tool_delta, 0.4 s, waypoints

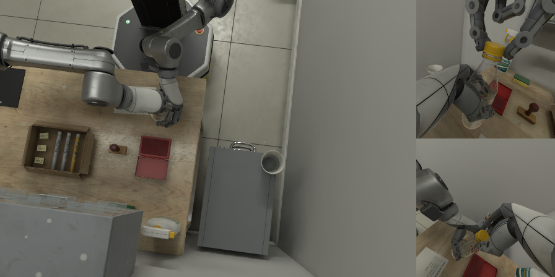R -175 1082 270, -1 100 1, 100 1 -4, 22, tips 15 30 134, 26 70 136, 6 67 135, -11 47 60. L -189 1210 259, -55 67 -51, -67 1 74, 37, tips 14 -21 134, 24 -70 134, 6 -78 136, -11 -84 132. Camera 1495, -1 99 15, 100 1 0

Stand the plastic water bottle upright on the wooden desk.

R502501501499500569485t504532488i497482494m500489495r500500500 L500500499500500500486t503469492i499512496m500511497r500504500
